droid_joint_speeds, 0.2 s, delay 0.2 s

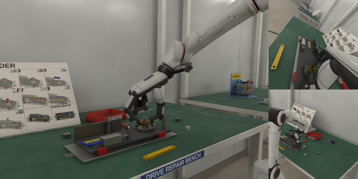R joints -38 12 112 35 43 -88, 429 434 46, -1 2 -100, 14 99 2, 19, tips 24 39 155, 25 95 156, 9 64 89, -14 60 80, -31 60 72. Torso joints 367. Camera -282 726 259, 94 -33 -12, -33 -94 0

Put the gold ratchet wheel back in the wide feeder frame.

[0.01, 0.01, 0.00, 0.01, 0.00, -0.02, 0.97, 0.000, 0.000, 0.000, 0.000, 0.000, 0.000, 0.000, 0.000, 0.000, 0.000, 0.000, 0.000, 0.000, 0.000, 0.000, -0.001]
